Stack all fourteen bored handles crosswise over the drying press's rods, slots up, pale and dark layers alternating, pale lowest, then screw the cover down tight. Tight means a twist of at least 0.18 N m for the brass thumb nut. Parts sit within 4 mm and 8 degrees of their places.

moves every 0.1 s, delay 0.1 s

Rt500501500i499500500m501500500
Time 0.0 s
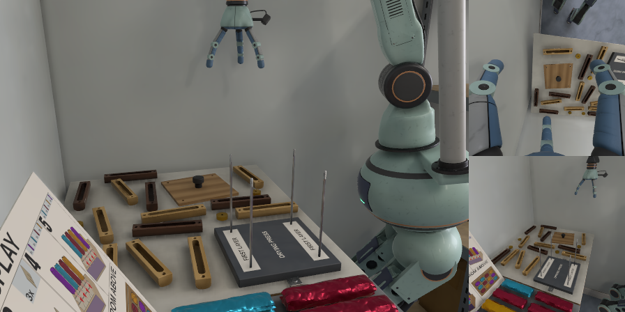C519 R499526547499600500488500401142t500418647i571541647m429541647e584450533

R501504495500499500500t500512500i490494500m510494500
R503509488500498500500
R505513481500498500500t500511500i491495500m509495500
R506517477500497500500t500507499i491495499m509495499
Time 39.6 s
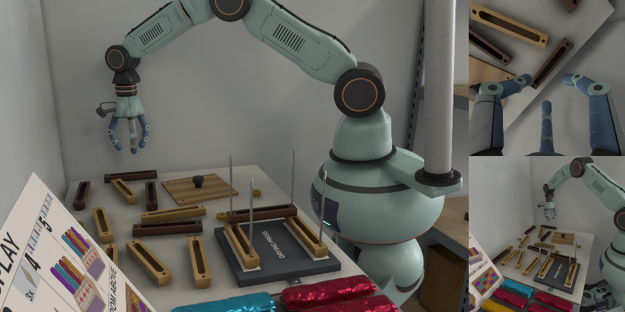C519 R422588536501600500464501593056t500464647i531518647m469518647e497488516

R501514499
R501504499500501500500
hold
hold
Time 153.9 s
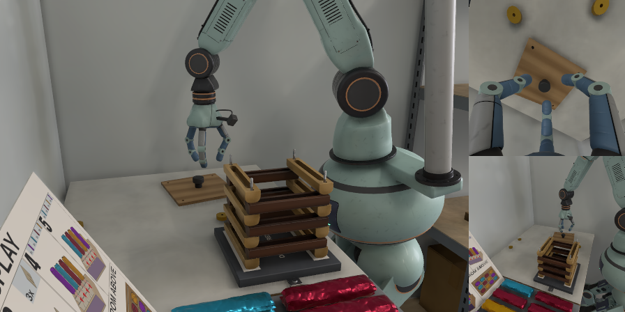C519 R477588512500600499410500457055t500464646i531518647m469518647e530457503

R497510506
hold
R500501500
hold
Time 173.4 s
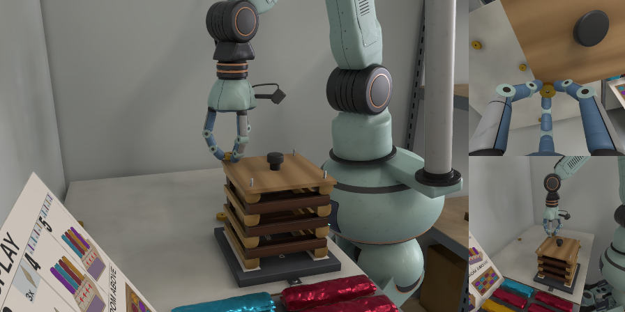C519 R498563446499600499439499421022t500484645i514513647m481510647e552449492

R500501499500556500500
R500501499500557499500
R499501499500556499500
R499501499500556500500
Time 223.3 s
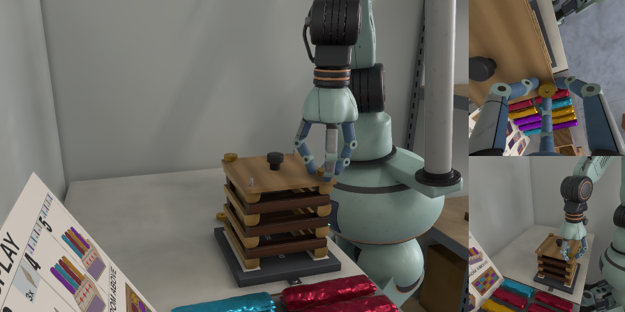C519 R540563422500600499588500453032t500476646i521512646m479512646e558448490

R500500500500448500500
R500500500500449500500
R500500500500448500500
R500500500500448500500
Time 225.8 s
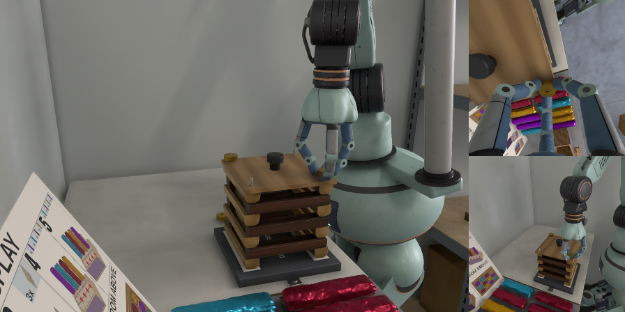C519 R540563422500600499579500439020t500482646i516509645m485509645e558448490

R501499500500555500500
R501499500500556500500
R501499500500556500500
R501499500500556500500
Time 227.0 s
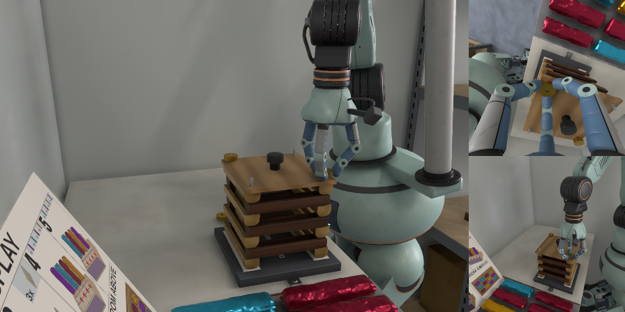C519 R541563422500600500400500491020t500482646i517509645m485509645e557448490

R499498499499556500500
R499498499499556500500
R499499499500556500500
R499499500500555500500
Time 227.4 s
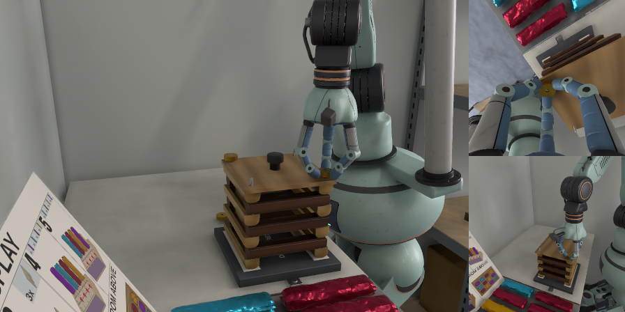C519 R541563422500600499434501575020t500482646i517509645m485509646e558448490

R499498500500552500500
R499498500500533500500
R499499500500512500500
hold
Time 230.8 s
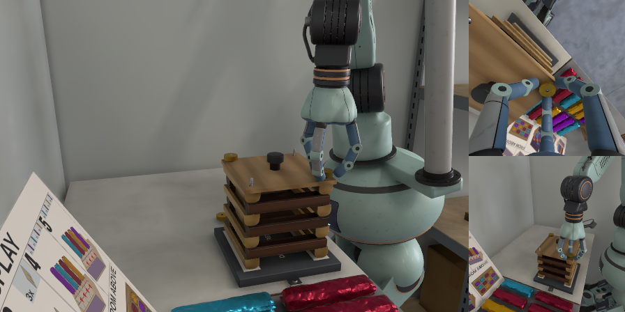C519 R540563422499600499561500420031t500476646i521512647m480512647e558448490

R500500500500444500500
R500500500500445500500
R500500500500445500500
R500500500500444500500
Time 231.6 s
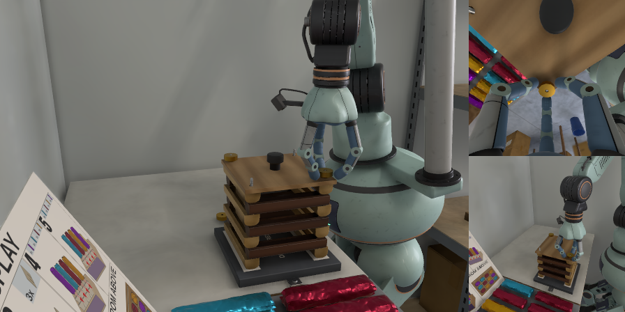C519 R540563422500600499573500568032t500476646i521512647m479512647e558448490

R500500500500468500500
hold
hold
R500500500500500500500
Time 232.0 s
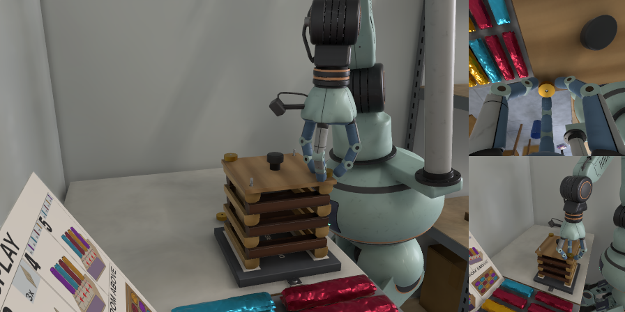C519 R540563422500600500541500591032t500476646i521512647m479512647e558448490

hold
Rt500505500i495497500m504498500
hold
R500500500500501500500m504498500
R500500500500502500500t500505500i498499500m505498500
R500500500500505500500t500508497i489494495m511494495
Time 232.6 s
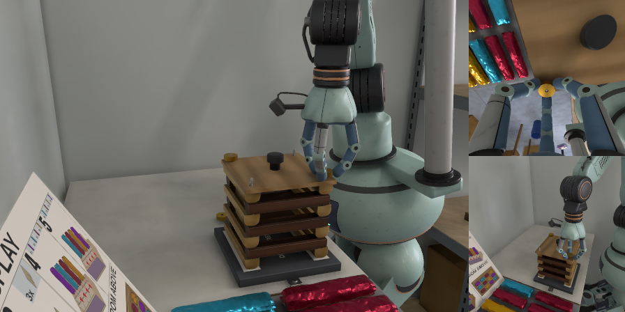C519 R540563422500600500542500591025t500480647i518510647m482510647e558448490

R500500500500524500500t500516492i478488487m521488487
R500500500500544500500t500516491i477487486m522487486
R500500500500554500500t500514492i481489488m518488488
R499499500500555500500t500516491i478487485m520486486
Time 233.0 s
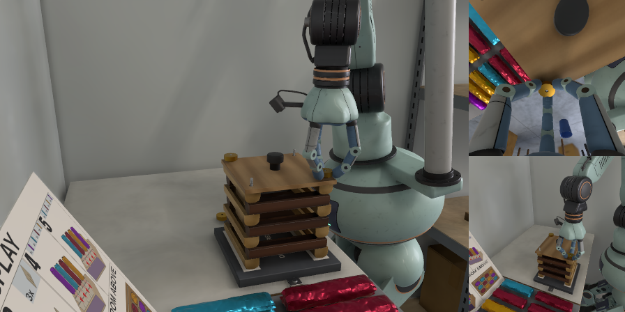C519 R540563422500600499570500571021t500482646i516509646m485511646e558448490

R499499500500556501500t500519490i475486483m523484484
R499499500500556501500t500521488i473485480m525482481
R499499500500557500500i473484481
R499499500500556500500
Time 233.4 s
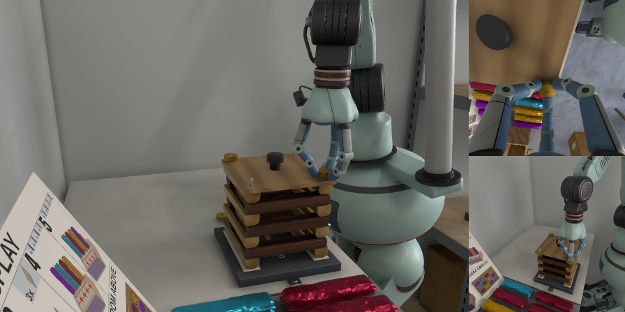C519 R540563422499600499600501496020t500482646i515509646m485511646e558448490

R499499500500555500500
R499499500500555500500
R499499500500556500500
R499499500500556500500
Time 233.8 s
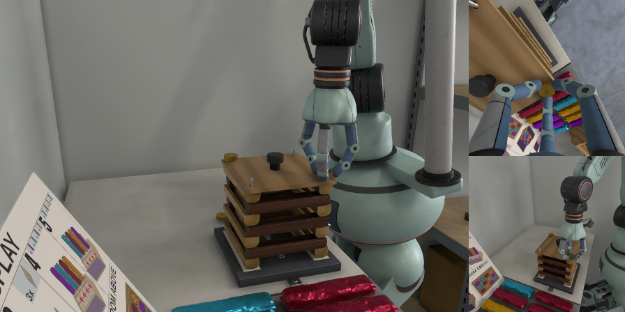C519 R541563422500600499556500417020t500482645i515509646m485510646e558448490

R499499500500556500500
R499498500500556500500m524481482
R499498500500556500500
R499499501500555500500
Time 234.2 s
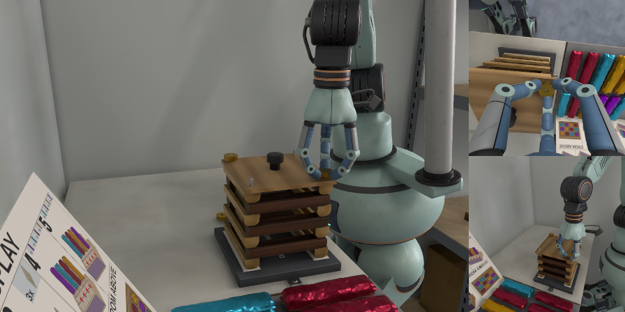C519 R540563422500600499475499403020t500482646i515509646m485510646e558448490

R499499501500555500500
R499498501500555500500
R499498501500556500500
R500499501500556500500
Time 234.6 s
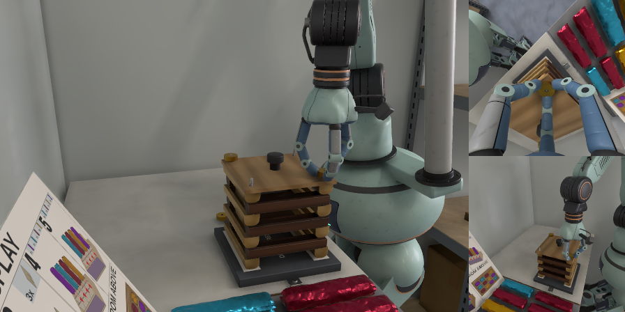C519 R540563422500600499412499452020t500482646i515509646m485510646e558448490

R500499501500555500500
R500498501500556500500
R500498500501556500500
R500499500501556500500
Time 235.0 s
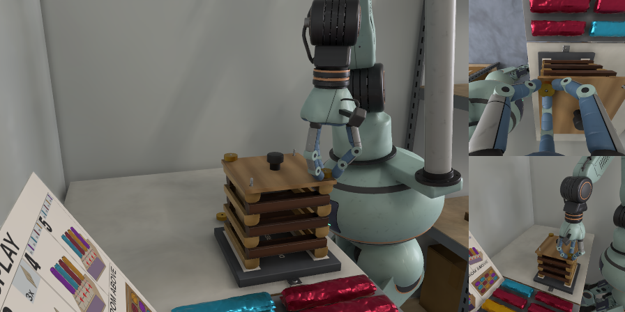C519 R540563422500600499403500523020t500482646i515509646m485509646e558448490

R500498500500555500500
R500498500500556501500
R500499500500556501500
R500498500500551500500
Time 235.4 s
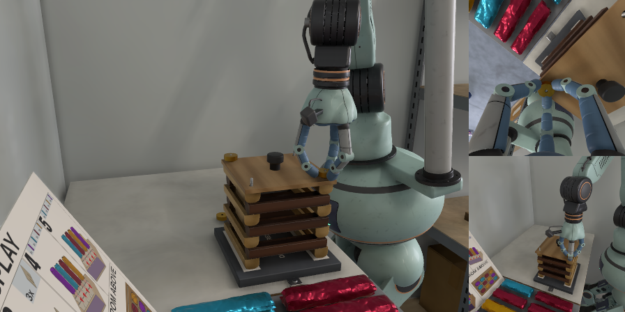C519 R540563422500600500461500592020t500482646i515509646m484509646e557448490

R500498500500533500500i474484482m524481482
hold
Rt500519490i477486484m521482484
Rt500515493i482488489m516485489
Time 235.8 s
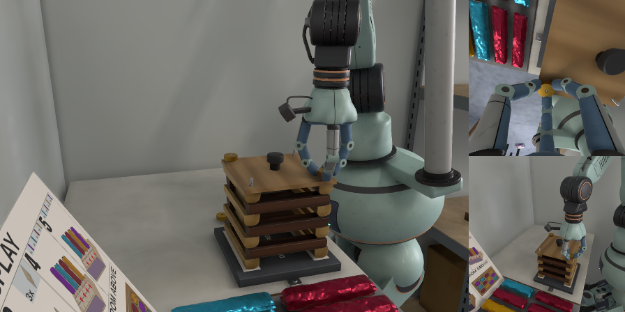C519 R540563422500600500499500600020t500482646i515509646m484509646e557448490

Rt500511495i486491492m513489492
Rt500504499i495497498m505496498
R501499499500497500500t500499500i501500500m500501500
R501499499500477500500t500497500i503501500m498502500
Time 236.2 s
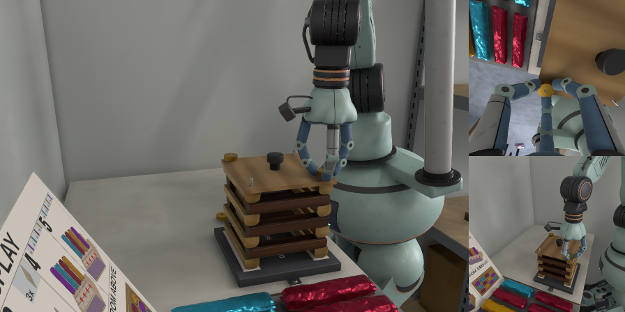C519 R540563422500600500499500600022t500481646i515510646m483509647e557448490

R501499499500456500500i502501499
R500500500500447500500
R500500500500444499500
R500500500500444499500
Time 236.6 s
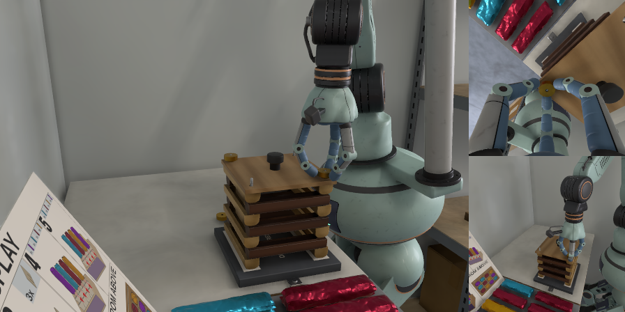C519 R540563422499600500440500580027t500478646i518511646m481511646e558448490

R500500500500444500500t500501499
R500500500500444500500
R500500500500444500500t500499500i502501501m499501500
R500500500500444500500
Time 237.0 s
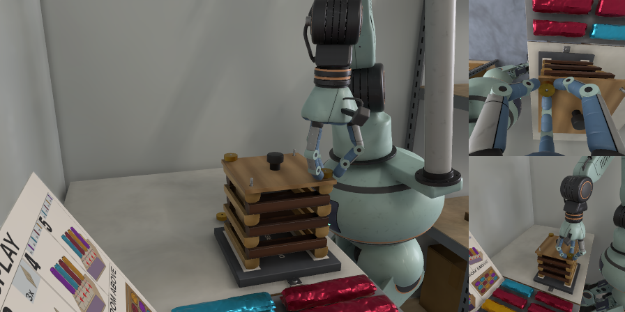C519 R540563422499600500400499508027t500479645i518511646m481511646e558448490

R500500500500445499500
R500500500500443499500
R500500500500444500500t500499501i501500500m499500500
R500500500500445500500
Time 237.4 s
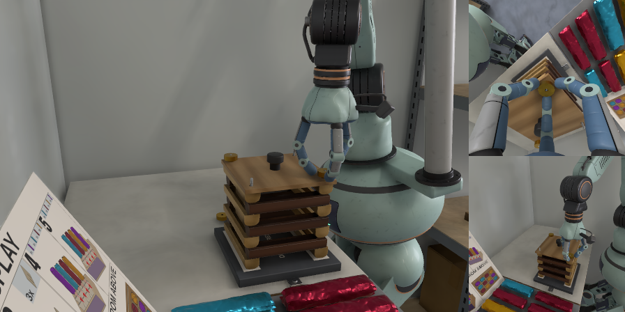C519 R540563422500600499427499431030t500477646i520512647m480512646e558448490

R500500500500444500500
R500500500500444500500
R500500500500444500500
R500500500500444500500
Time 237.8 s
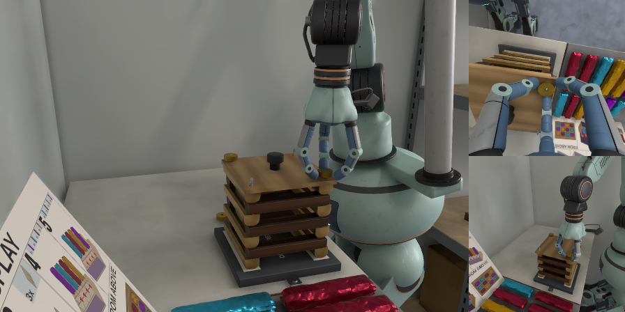C519 R541563422500600499502499400031t500476647i520512647m479512646e558448490

R500500500500444500500
R500500500500445500500
R500500500500444500500
R500500500500445500500
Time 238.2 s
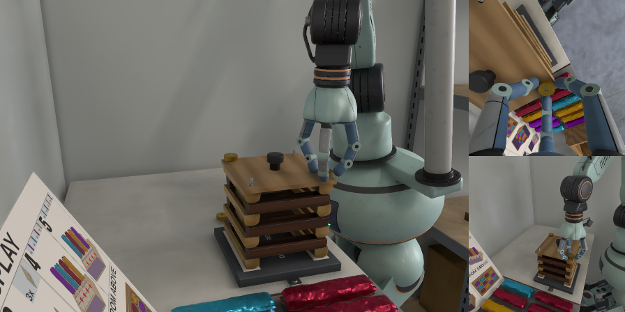C519 R541563422500600499576500435031t500476647i520512647m479512646e558448490

R500500500500444500500
R500500500500444500500
R500500500500444500500
R500500500500444500500
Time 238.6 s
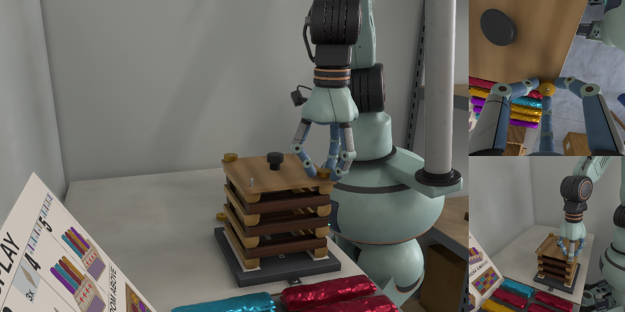C519 R540563422500600499599500513031t500476647i520512647m479512646e558448490

R500500500500445500500
R500500500500444500500
R500500500500449500500
R500500500500467500500
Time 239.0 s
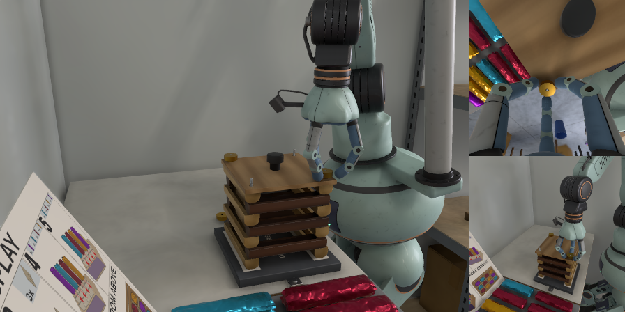C519 R540563422500600500558500582031t500476647i520512647m479512646e558448490

R500500500500489500500
hold
hold
R500501500t500506500i496497500m504498500
hold
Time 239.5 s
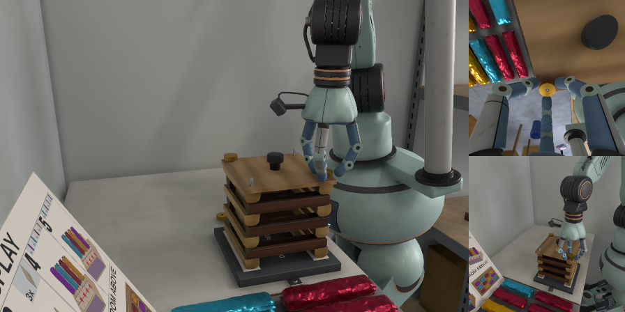C519 R540563422500600500541500591031t500476647i520512647m479512646e558448490

R500501500t500506500i496497500m504498500
R500501501500504500500t500501500i499500500m504498500
R500501501500524500500t500506498i493496497m506497498
R500501501500544500500t500514493i482490490m516491491
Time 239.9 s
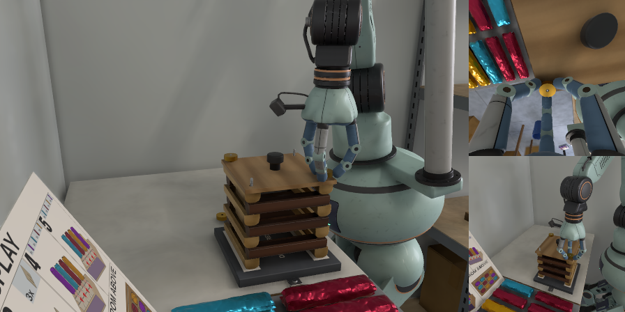C519 R540563422500600499547501588024t500480647i518510647m483510647e557448490

R500501500500554500500t500522488i473486482m524485483
R500500500500556500500t500522488i473486482m525484483
R501500500500555500500t500522488i472487482m524484483
R501500500500555500500t500522488i471487482m525483482
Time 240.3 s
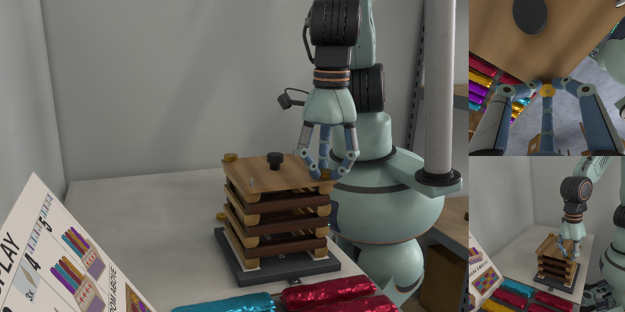C519 R540563422500600499596501528020t500483646i517507646m485510646e557448490

R501500500500555500500
R501500500500556500500i471488481
R501499499500556500500
R500499499500555499500
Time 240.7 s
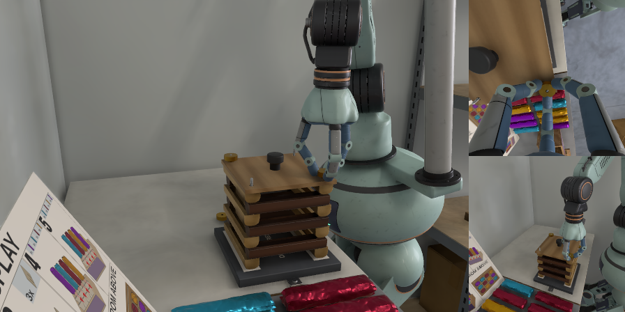C519 R540563422499600499585500448020t500483646i517507646m485510646e558448490

R500500499500556499500
R500500499500556500500i471489481m525482481
R500499499500555500500
R500499499500556500500
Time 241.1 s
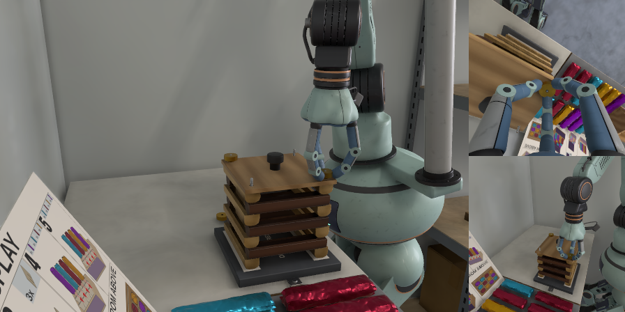C519 R540563422500600500519500402020t500483646i516508646m484510646e557448490

R500500499500556500500
R500499499500556500500
R499499499499556500500
R499500499499556501500
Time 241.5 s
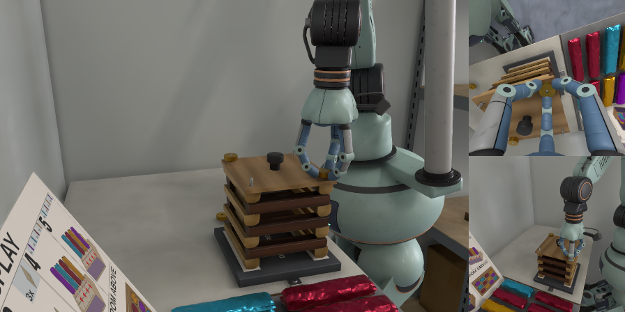C519 R541563422500600500440500420020t500483646i516508646m484509646e557448490

R499499499500555501500
R499499500500556500500i471489482m525482481
R499499500500556500500
R499499500500556500500
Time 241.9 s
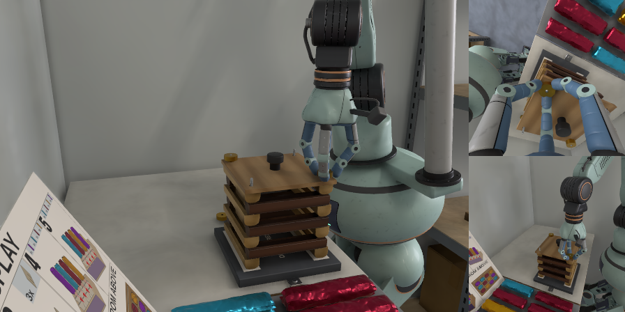C519 R541563422500600500400500491020t500483646i516508646m484509646e557448490

R499499500500556500500
R499499500500556500500
R498500498499556501500t500524486i469489481m523484483
R496500495499558501500i467484480m522490485
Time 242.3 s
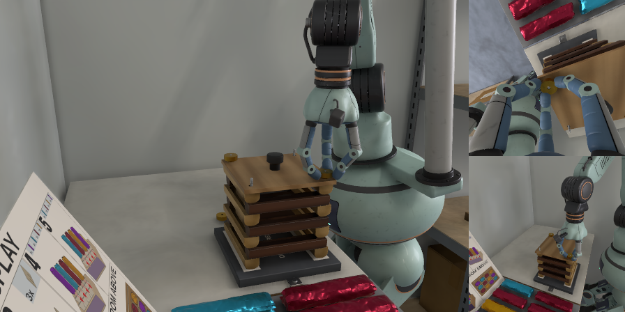C519 R542563424501600500425500566021t500480647i524508647m490503642e557448490

R493500492499558501500m517493489
R490500491499555501500m512497492
R486500491498536501500
R488502496499515500500t500518489i460485478
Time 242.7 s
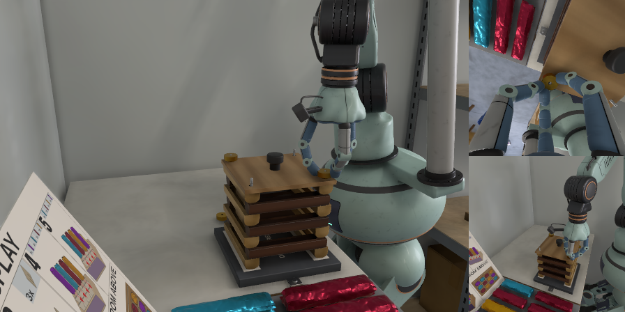C519 R543563422500600500491500600016t500486645i522513648m493497639e558448490

hold
Rt500518490i485472485m518504493
R496501502500499501500t500514493i490480491m512500495
R496500502500493501500t500505498i497494498m504501499
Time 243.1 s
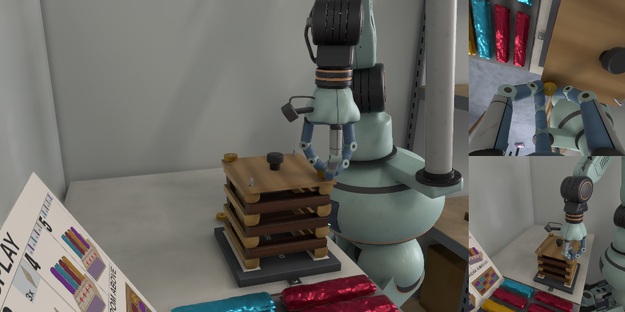C519 R541563421500600499498501600016t500485645i505520644m490492639e557448490

R496500502500487500500t500499500i502501501m499501501
R497499502500481500500t500498500i504502501m497503501
R498499502501479500500t500496499i507502501m496504501
R499499501501485500500t500488500i517502502m486515505
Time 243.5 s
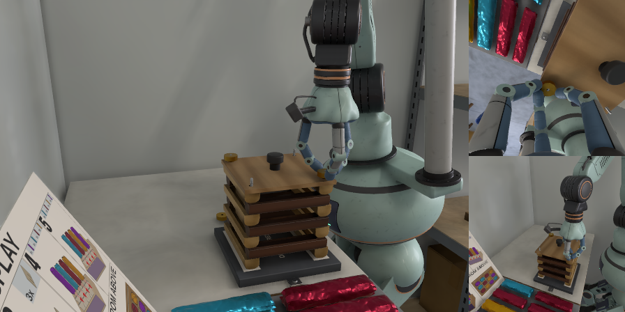C519 R541562422500600499478501597022t500482646i506522644m488490639e558448490

Rt500486500i516498502m482520507
Rt500490501i514494502m482528508
Rt500497501i508494501m493516504
Ri504495500m501507501
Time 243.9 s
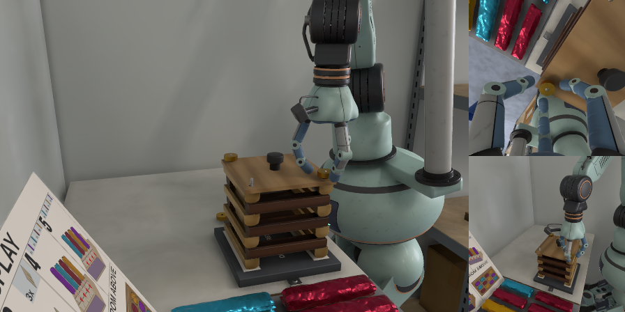C519 R540562422500600499469501595045t500469646i523519646m471512646e558448490

Rm504500500
hold
Ri501499500
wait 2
R500495500500494500500t500503499i497498499m503498499
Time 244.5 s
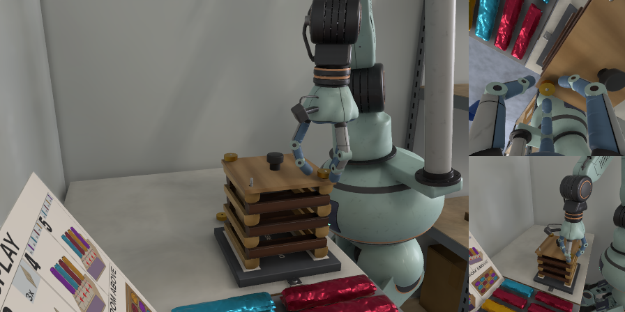C519 R540562422500600500469500595044t500470647i526515646m474515646e558448490

R500490500500487500500t500511497i488493496m512493496
R500491500500478500500t500505499i495497499m505497499
R500496500500469500500t500512496i486492494m514492494
R500499500500465500500t500496501i505503502m496503502
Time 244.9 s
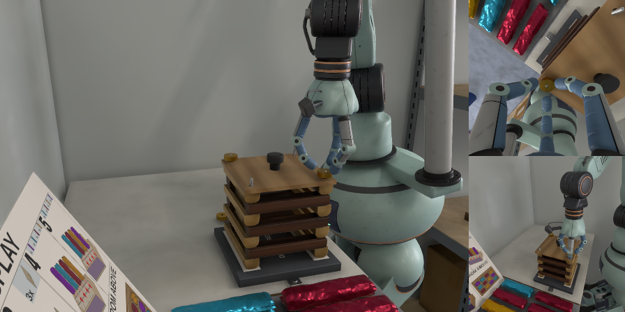C519 R540559422500600500452500588028t500477645i519511644m481511644e558448492

R500499500500465500500t500495502
R500499500500465500500
R500499500500464500500
R500499500500464500500
